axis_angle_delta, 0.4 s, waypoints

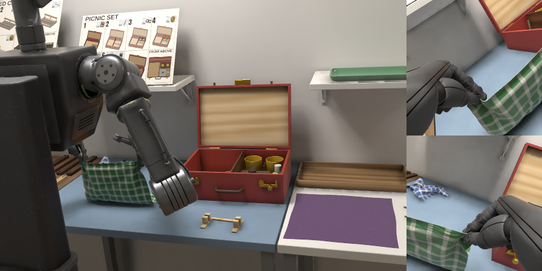R 346 -98 966, 20 44 -88, 98 -5 20, 0, tips 13 34 105, 20 39 104, 5 37 105, -8 36 47, -18 35 43. L 343 117 967, 20 -27 -94, -94 22 -26, 0, tips 10 -41 104, 22 -39 104, 3 -45 107, -9 -36 47, -18 -35 43. Base. Camera -898 -758 1468, 90 32 -29, 30 -95 -8

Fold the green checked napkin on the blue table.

right position: -3.8 0.0 -3.1; rotation: -0.56 0.21 0.80 7.8; thumb: 0.2 2.4 -1.1; index: -0.4 -1.0 -0.5; middle: -0.2 -1.0 -0.6; ring: 0.0 -0.1 -0.1; little: 0.1 -0.1 0.1
left position: -3.7 0.0 -3.1; rotation: 0.40 0.79 -0.45 3.5; thumb: 0.5 -2.1 -1.0; index: -0.5 0.8 -0.4; middle: 0.2 1.4 -0.7; ring: 0.0 0.0 0.0; little: 0.0 0.0 0.0
base: 0.0 0.0 0.0
